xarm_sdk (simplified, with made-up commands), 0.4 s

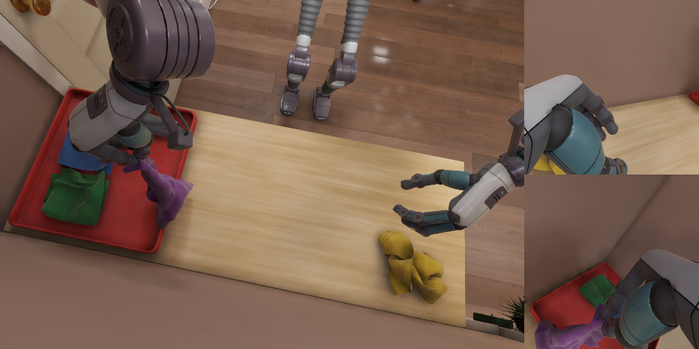R 833 -404 298, -1 0 -100, 33 -95 0, 0, tips 21 49 153, 30 65 154, 4 57 153. L 805 125 179, -13 -64 -76, -98 19 1, 38, tips 22 -29 154, 30 -87 155, 5 -88 155. Base. Camera 980 -177 765, -29 -1 -96, -14 99 3
right.set_servo_cartesian([832.7, -403.9, 298.1, -179.8, 0.4, 19.0])
right.set_gripper_position(0)
right.move_thumb(20.8, 49.0, 152.9)
right.move_index(29.9, 64.5, 154.4)
right.move_middle(4.2, 57.0, 153.3)
left.set_servo_cartesian([805.2, 125.1, 179.1, 179.2, -40.4, -100.3])
left.set_gripper_position(270)
left.move_thumb(21.6, -29.3, 153.6)
left.move_index(29.8, -87.3, 154.8)
left.move_middle(5.5, -87.7, 154.8)
base.move(0.0, 0.0, 0.0)

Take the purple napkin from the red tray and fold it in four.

right.set_servo_cartesian([823.3, -356.5, 317.7, -179.5, 0.1, 29.0])
right.move_thumb(25.9, 82.9, 137.3)
right.move_index(28.6, 41.8, 143.3)
right.move_middle(6.6, 49.0, 148.6)
left.set_servo_cartesian([797.5, 89.4, 175.7, 178.9, -48.9, -100.7])
left.set_gripper_position(271)
left.move_thumb(21.8, -29.2, 153.6)
left.move_index(29.8, -87.4, 154.8)
left.move_middle(5.5, -87.8, 154.7)
